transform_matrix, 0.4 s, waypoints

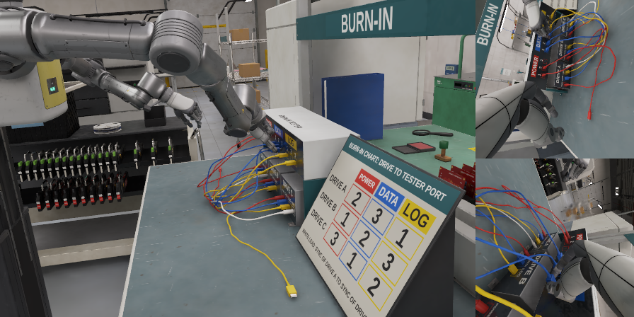R 736 36 184, 59 1 -81, 0 100 1, 2, tips 17 39 134, 17 64 136, 7 49 67, -11 47 60. L 507 417 209, 34 46 -82, -80 60 0, 11, tips 15 -31 134, 16 -70 135, 7 -47 80, -11 -43 71. Base. Camera 459 -1206 523, 12 95 -28, 99 -15 -7
right matrix: -0.811 -0.002 0.585 0.736 0.002 1.000 0.006 0.036 -0.585 0.006 -0.811 0.184; gripper: 0.002; thumb: 0.017 0.039 0.134; index: 0.017 0.064 0.136; middle: 0.007 0.049 0.067; ring: -0.011 0.047 0.060
left matrix: -0.493 -0.799 0.344 0.507 -0.656 0.601 0.457 0.417 -0.572 0.000 -0.820 0.209; gripper: 0.011; thumb: 0.015 -0.031 0.134; index: 0.016 -0.070 0.135; middle: 0.007 -0.047 0.080; ring: -0.011 -0.043 0.071
base: 0.000 0.000 0.000

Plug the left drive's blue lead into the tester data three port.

right matrix: -0.810 -0.019 0.586 0.748 -0.007 1.000 0.022 0.034 -0.586 0.014 -0.810 0.183; gripper: 0.000; thumb: 0.024 0.075 0.116; index: 0.025 0.027 0.116
left matrix: -0.494 -0.798 0.344 0.508 -0.655 0.602 0.456 0.418 -0.571 0.000 -0.821 0.208; thumb: 0.015 -0.030 0.134; middle: 0.007 -0.046 0.079; ring: -0.011 -0.044 0.071
